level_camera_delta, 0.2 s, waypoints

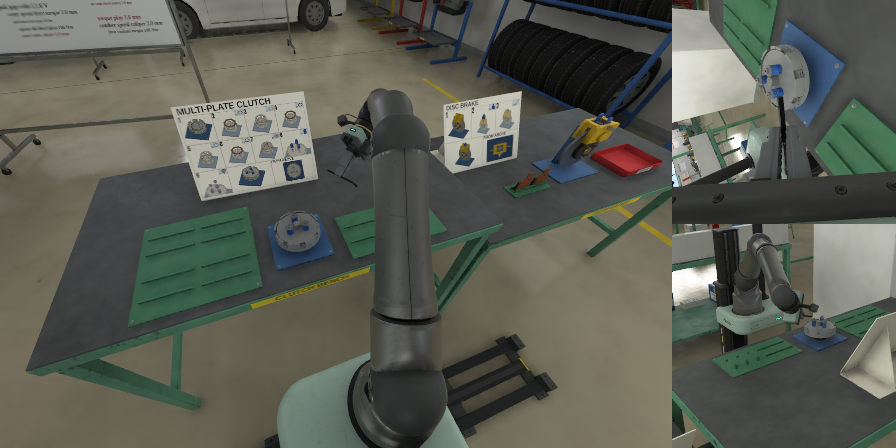R 13 461 598, -50 60 -63, 36 80 48, 5. Base. Camera 626, 0 75 66, 100 0 0

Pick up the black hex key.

R480497501491514508495 B500500500
